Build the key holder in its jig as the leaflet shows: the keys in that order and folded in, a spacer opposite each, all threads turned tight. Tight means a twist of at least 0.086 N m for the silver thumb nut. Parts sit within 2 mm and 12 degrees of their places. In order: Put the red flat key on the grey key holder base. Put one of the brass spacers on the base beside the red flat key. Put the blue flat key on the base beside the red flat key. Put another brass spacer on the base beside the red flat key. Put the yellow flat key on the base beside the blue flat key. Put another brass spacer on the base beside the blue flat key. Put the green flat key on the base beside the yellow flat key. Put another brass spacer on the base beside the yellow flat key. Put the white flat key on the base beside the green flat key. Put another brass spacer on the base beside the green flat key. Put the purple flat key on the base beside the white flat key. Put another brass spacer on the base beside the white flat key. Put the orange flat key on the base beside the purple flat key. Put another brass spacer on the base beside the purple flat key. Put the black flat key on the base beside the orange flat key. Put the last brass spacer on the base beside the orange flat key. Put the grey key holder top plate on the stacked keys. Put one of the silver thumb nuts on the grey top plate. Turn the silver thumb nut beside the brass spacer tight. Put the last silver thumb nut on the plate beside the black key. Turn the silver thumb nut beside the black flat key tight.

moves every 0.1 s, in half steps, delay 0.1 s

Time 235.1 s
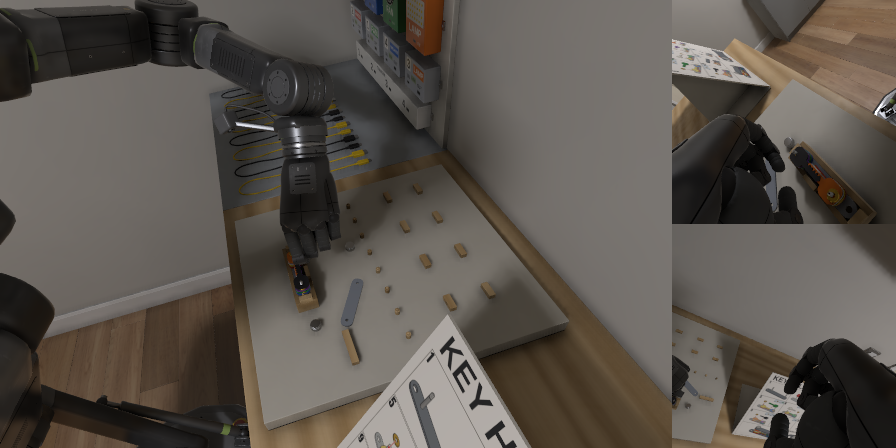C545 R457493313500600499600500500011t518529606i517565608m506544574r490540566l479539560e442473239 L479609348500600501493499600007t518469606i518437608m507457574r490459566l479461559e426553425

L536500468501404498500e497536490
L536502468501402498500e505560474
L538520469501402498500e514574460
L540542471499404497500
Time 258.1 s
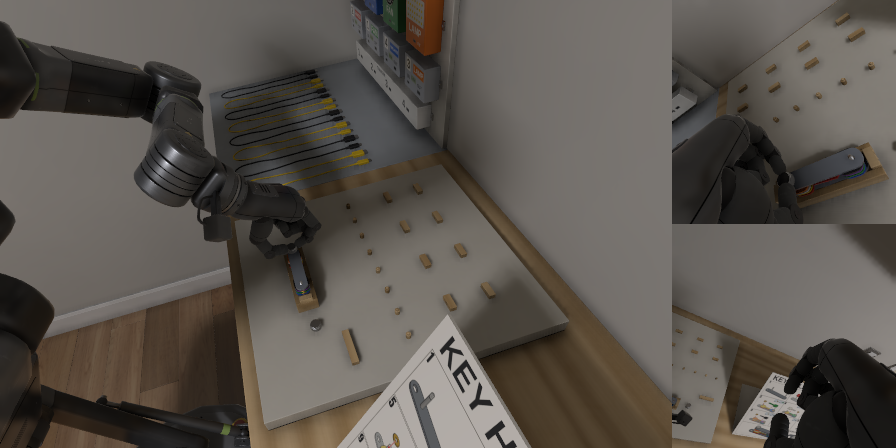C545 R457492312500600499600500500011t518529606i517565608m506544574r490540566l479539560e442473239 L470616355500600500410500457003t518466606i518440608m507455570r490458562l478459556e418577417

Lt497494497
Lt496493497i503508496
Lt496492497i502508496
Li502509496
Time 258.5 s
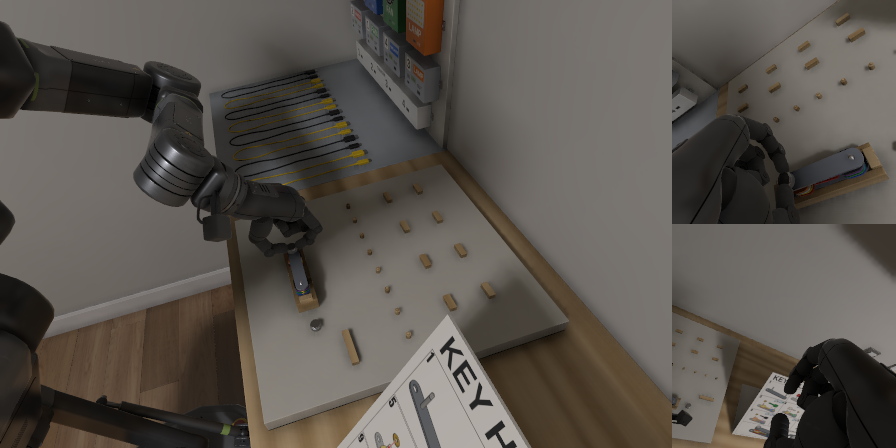C545 R457492312500600499600500500011t518529606i517565608m506544574r490540566l479539560e442473239 L470615355500600500410500457002t515466606i522440609m507455570r490458562l478459556e418577417

Lt499492498
Lt498499500i502502499
Lt496501500i502499500
Lt496503500i502497500
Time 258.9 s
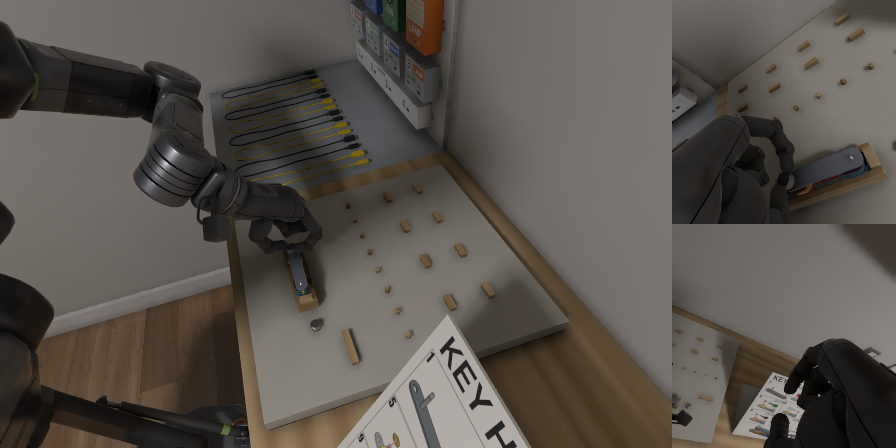C545 R457492312500600499600500500011t518529606i517565608m506544574r490540566l479539560e442473240 L470616355500600500410500457000t510463606i527443608m507455570r490458562l478459556e418577417

Lt499503500i501496500
Lt505503500i497495500
Lt509503500i492496500
Lt511503500i490497500
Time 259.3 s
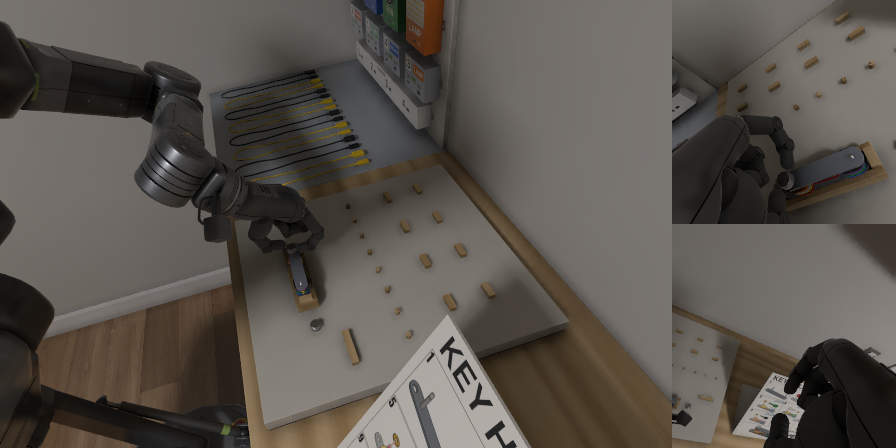C545 R457492313500600499600500500011t518529606i517565608m506544574r490540566l479539560e442473240 L470616355500600500410500457004t509466606i528439608m507455570r490458562l478459556e418577417

Lt507501499i493500499
Lt504497499i498504499
Lt501494498i500508498
Lt500492498i501509498
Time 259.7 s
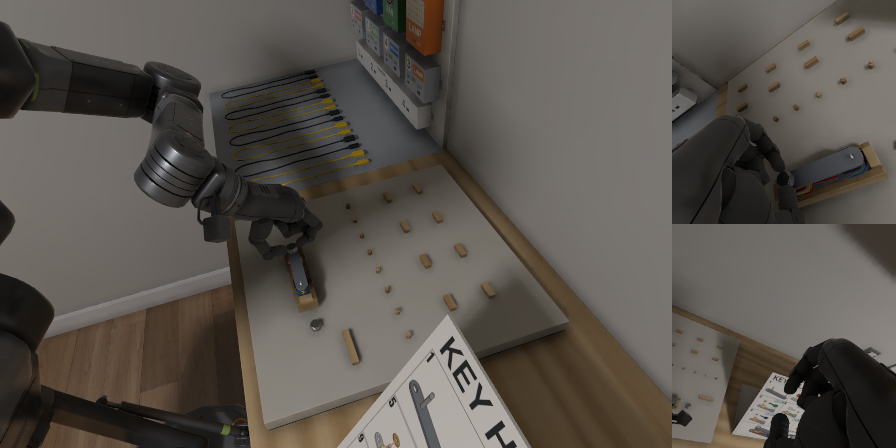C545 R457492312500600499600500500011t518529606i517565608m506544574r490540566l479539560e442473239 L470616355500600500410500457006t519468605i518438607m507455570r490458562l478459556e418577417

Lt499494499
Lt498494498
Li502507497
Lt497493497i503507497
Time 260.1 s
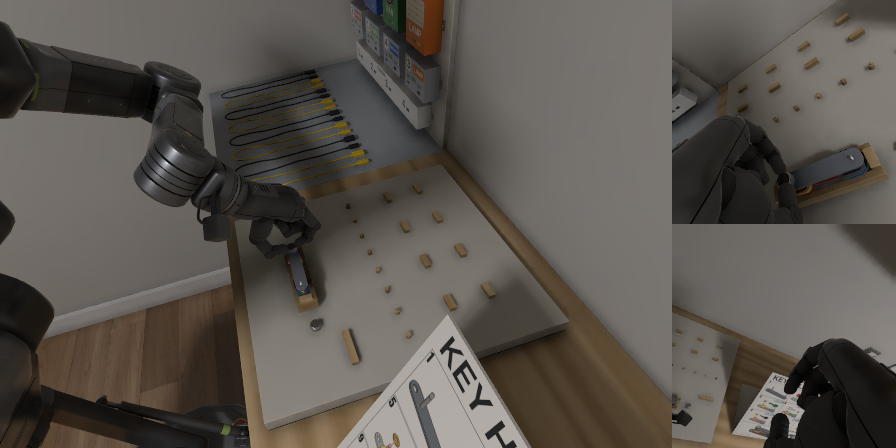C545 R457492312500600499600500500011t518529606i517565608m506544574r490540566l479539560e442473239 L470616355500600500410500457003t518466606i518440608m507455570r490458562l478459556e418577417

Lt497493497i504507497
Lt497492498i503508497
Lt497492498i502508497
hold
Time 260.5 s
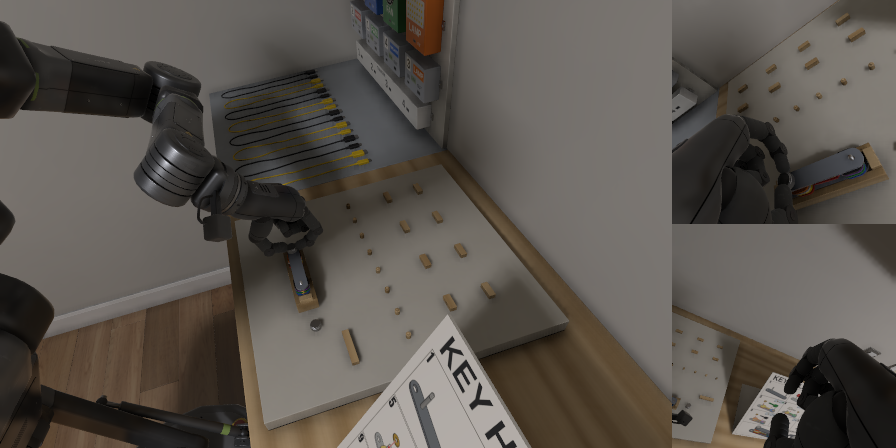C545 R457492313500600499600500500011t518529606i517565608m506544574r490540566l479539560e442473240 L470615355500600500410500457002t514465606i523441608m507455570r490458562l478459556e418577417

Lt499492497
Lt497500499i502501499
Lt496502500i504498500
L500502500i503497500
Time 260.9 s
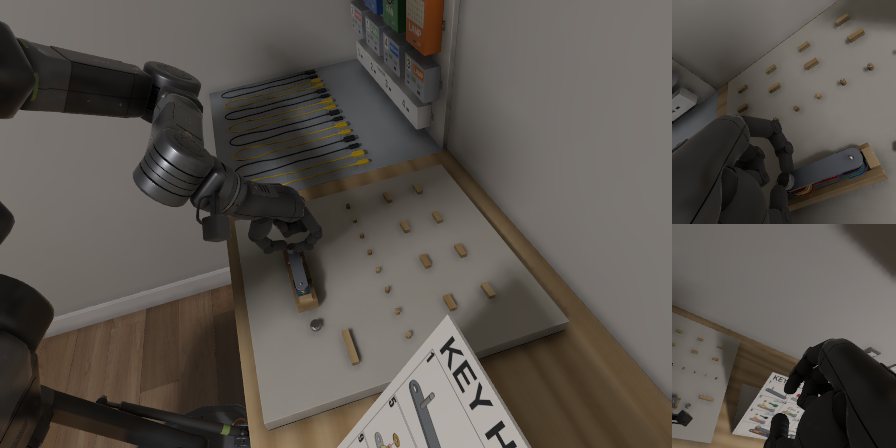C545 R457492312500600499600500500011t518529606i517565608m506544574r490540566l479539560e442473240 L470615355500600500410500457000t510464606i526443608m507455570r490458562l478459556e418577417

Lt502503500i499495500
Lt507503500i493495500
Lt511503500i490496500
Lt509502500i491499500
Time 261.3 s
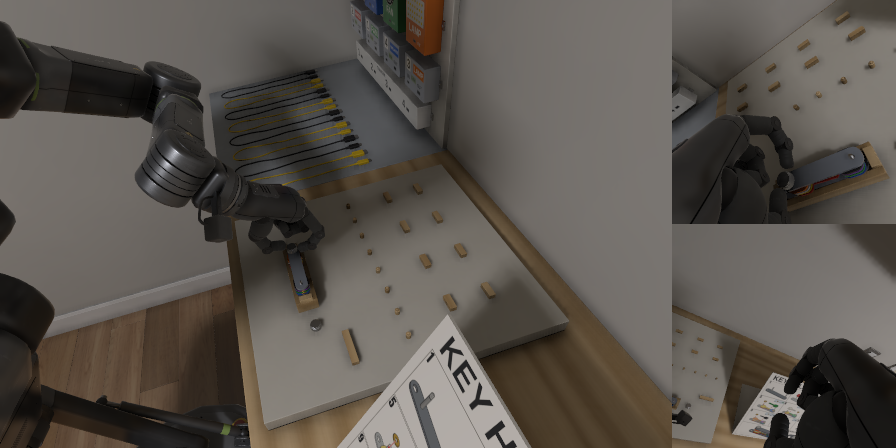C545 R457492313500600499600500500011t518529606i517565608m506544574r490540566l479539560e442473240 L470616355500600500410500457005t510467606i526438608m507455570r490458562l478459556e418577417

Lt505499499i495503499
Lt502495499i500507498
Lt500493498i501509498
Lt499494499i501508498
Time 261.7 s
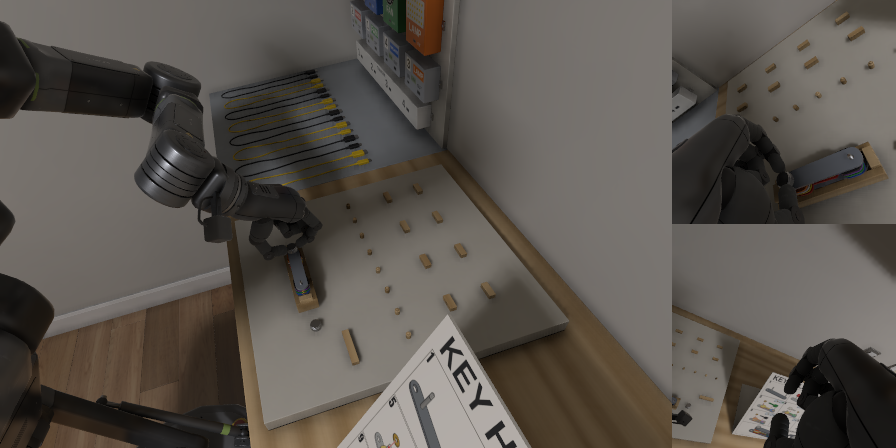C545 R457492312500600499600500500011t518529606i517565608m506544574r490540566l479539560e442473239 L470616355500600500410500457003t519466605i518440607m507455570r490458562l478459556e418577417

Lt498494498
Li502507497
Lt497494497i503507496
Lt497493497
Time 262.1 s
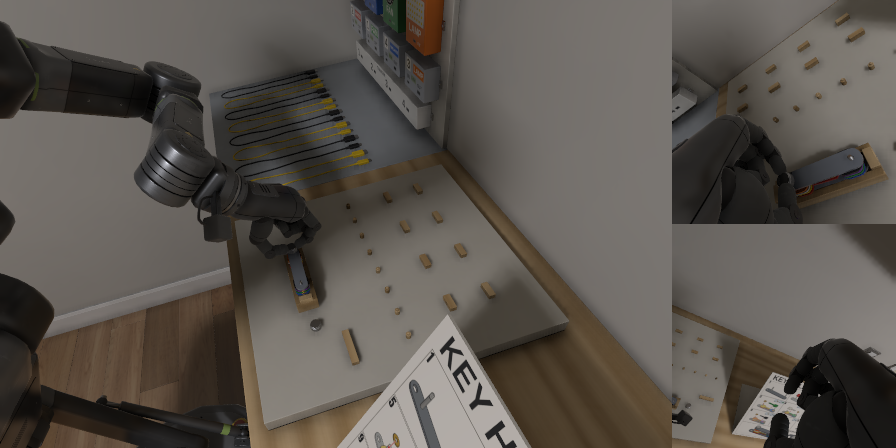C545 R457492312500600500600500500011t518529606i517565608m506544574r490540566l479539560e442473239 L471616355500600500410500457003t518466606i518440608m507455570r490458562l478459556e418577417

Lt496493498i503508497
Lt497492498i503508497
Lt498491498
Lt499492497i500508496
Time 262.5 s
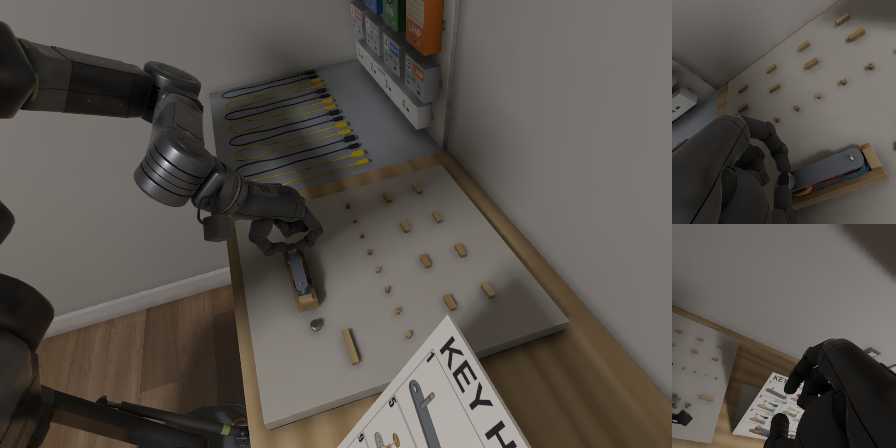C545 R457492312500600499600500500011t518529606i517565608m506544574r490540566l479539560e442473240 L471616355500600500410500457001t512465606i525442608m507455570r490458562l478459556e418577417

Lt497499499i501502499
Lt496502500i502499500
Li502497500
Lt500503500i500496500
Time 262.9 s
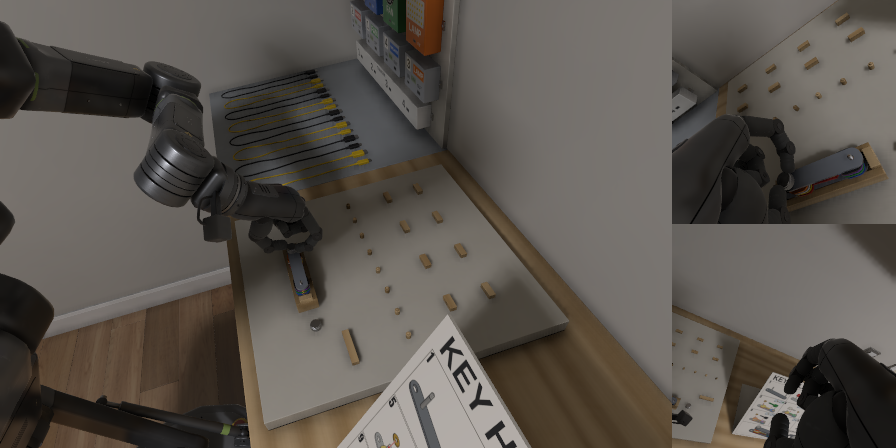C545 R457492312500600499600500500011t518529606i517565608m506544574r490540566l479539560e442473240 L470616355500600500410500457000t508464606i528443608m507455570r490458562l478459556e418577417

Lt506503500i496495500
Lt510503500i492495500
Lt510503500i490497500
Lt507500499i494501499
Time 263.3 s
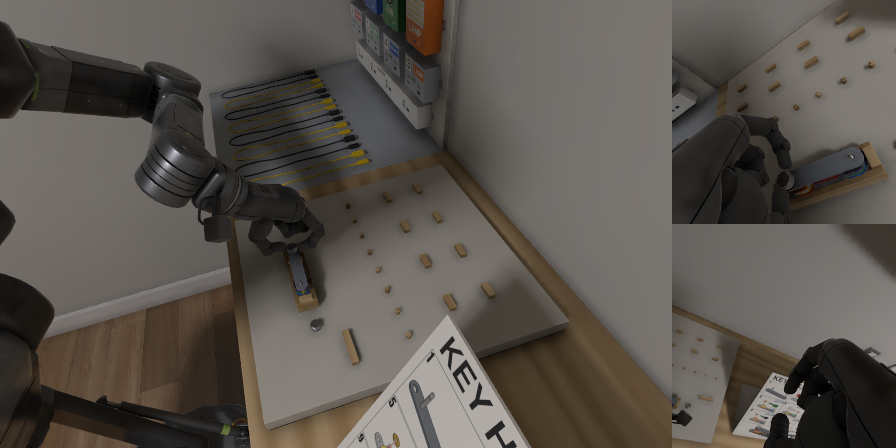C545 R457492313500600499600500500011t518529606i517565608m506544574r490540566l479539560e442473239 L470616355500600500410500457007t515468606i522437608m507455570r490458562l478459556e418577417

Lt503497499i498505499
Lt501493498i501509498
Lt498493499i501508498
Li501507498
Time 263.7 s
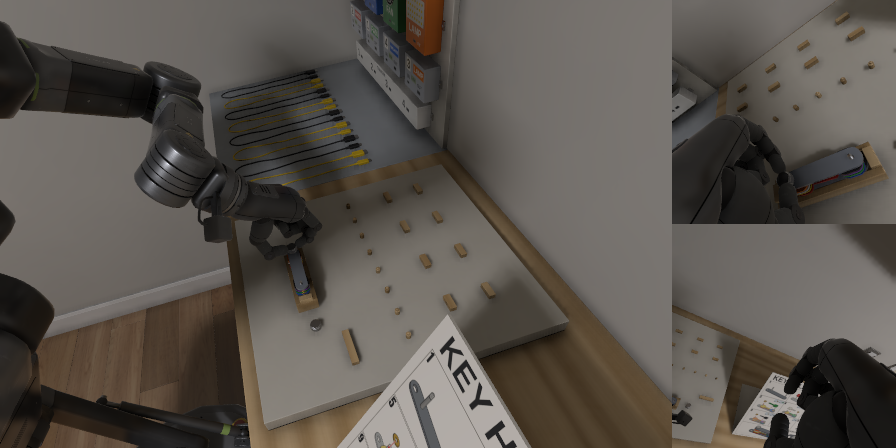C545 R457492312500600499600500500011t518529606i517565608m506544574r490540566l479539560e442473239 L470616355500600500410500457004t519467605i518440607m507455570r490458562l478459556e418577417

Lt498494498
Lt498494497i503507497
Lt497493497
Lt497493497i503508496
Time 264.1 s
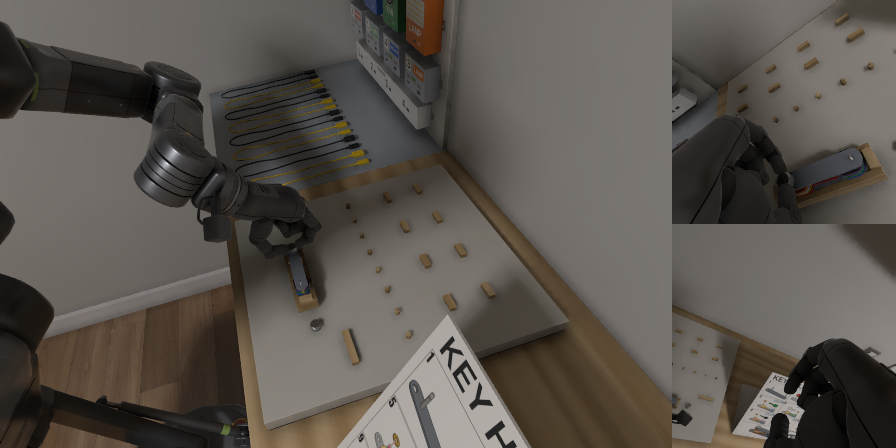C545 R457493312500600499600500500011t518529606i517565608m506544574r490540566l479539560e442473240 L471616355500600500410500457003t517466606i519440608m507455570r490458562l478459556e418577417

Lt497492498i502508497
Lt498492498i502508497
hold
Lt497498499i502502499
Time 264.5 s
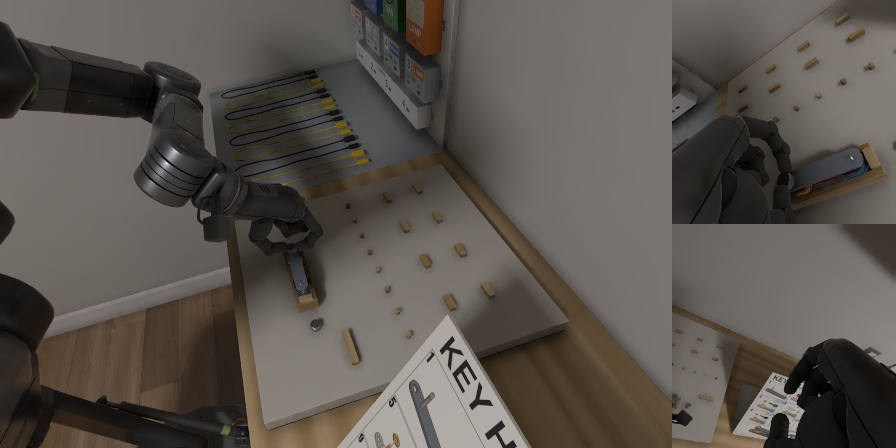C545 R457492312500600499600500500011t518529606i517565608m506544574r490540566l479539560e442473240 L470616355500600500410500457001t512465606i526443608m507455570r490458562l478459556e418577417

Lt496500499i502500499
Lt495502500i502497500
Lt498503500
Lt503503500i497495500
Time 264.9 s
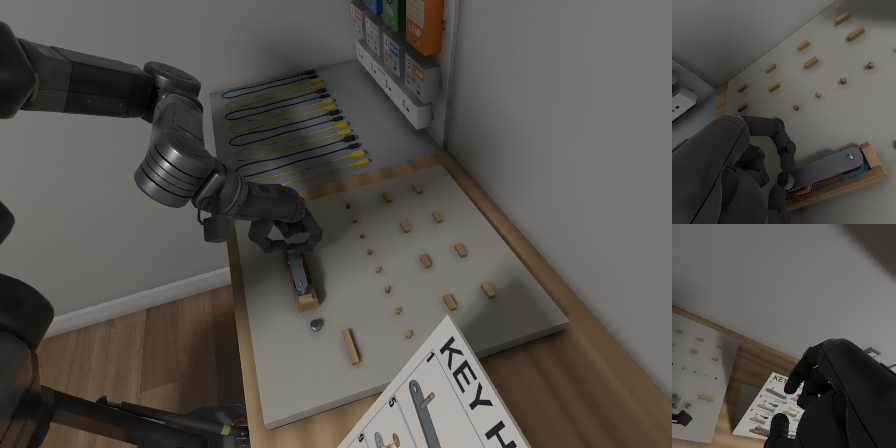C545 R457493313500600499600500500011t518529606i517565608m506544574r490540566l479539560e442473240 L470616355500600500410500457000t508464606i528443608m507455570r490458562l478459556e418577417

Lt509503500i493495500
Lt511503500i490496500
Lt509501500i493499500
Lt504498499i496504499
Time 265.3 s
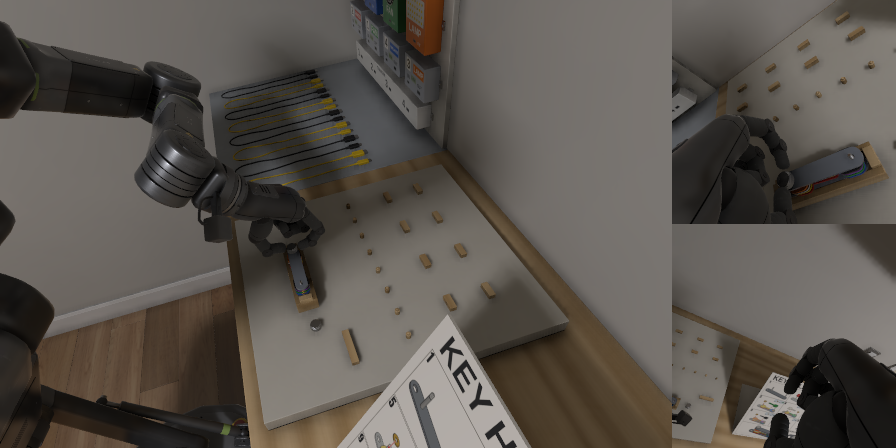C545 R457492312500600499600500500011t518529606i517565608m506544574r490540566l479539560e442473239 L470616355500600500410500457007t515468606i522436608m507455570r490458562l478459556e418577417

Lt501495499i500508498
Lt500493498i501509498
Lt499494499i501507498
Lt498494498
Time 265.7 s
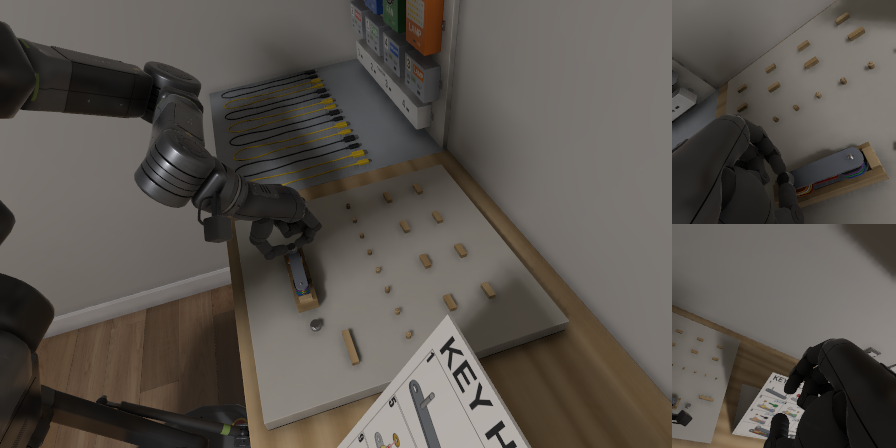C545 R457492312500600499600500500011t518529606i517565608m506544574r490540566l479539560e442473239 L471616355500600500410500457003t519467606i518441608m507455570r490458562l478459556e418577417

Li502506497
Lt497494497i503507497
Lt496493497i503507497
Li503508497
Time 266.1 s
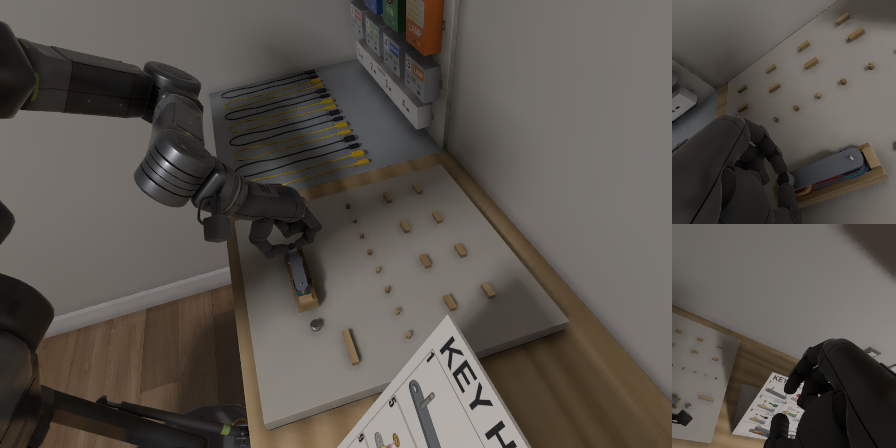C545 R457493312500600499600500500011t518529606i517565608m506544574r490540566l479539560e442473240 L471616355500600500410500457003t517466606i520441608m507455570r490458562l478459556e418577417

Lt497492498
Lt497492498i501508497
Lt499491498i500508497
Lt497499500i503502499
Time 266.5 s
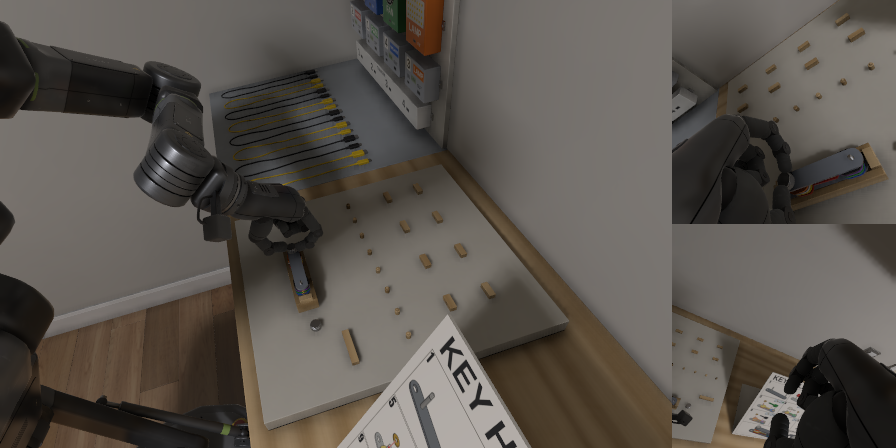C545 R457492312500600499600500500011t518529606i517565608m506544574r490540566l479539560e442473240 L470615355500600500410500457001t511464606i525442609m507455570r490458562l478459556e418577417

Lt496502500i503498499
hold
Lt500503500i499495500
Lt506503499i494495500
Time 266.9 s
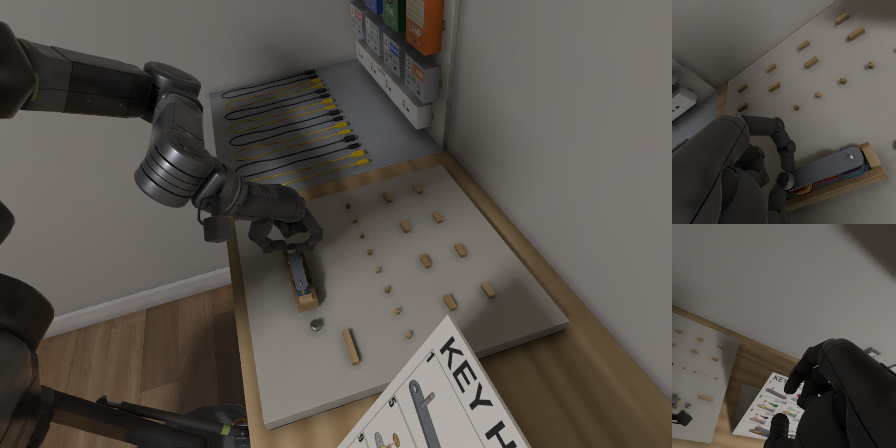C545 R457493313500600499600500500011t518529606i517565608m506544574r490540566l479539560e442473240 L470616355500600500410500457002t507465606i529441608m507455570r490458562l478459556e418577417

Lt511503499i491496500
Lt510503500i491498500
Lt506500500i495502500
Lt502496499i499506499
